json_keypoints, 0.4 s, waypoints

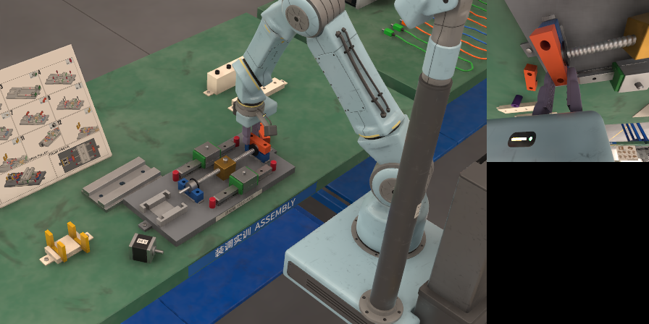R 475 37 62, 0 0 -100, 0 100 0, 19. Base. Camera -554 1141 1217, 53 -56 -63, -70 -71 4
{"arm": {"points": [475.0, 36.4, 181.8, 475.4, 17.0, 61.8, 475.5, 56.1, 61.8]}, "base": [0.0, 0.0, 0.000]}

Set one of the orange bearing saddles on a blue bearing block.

{"arm": {"points": [475.5, 36.8, 177.3, 475.9, 26.9, 57.3, 476.0, 46.9, 57.3]}, "base": [0.0, 0.2, 0.000]}
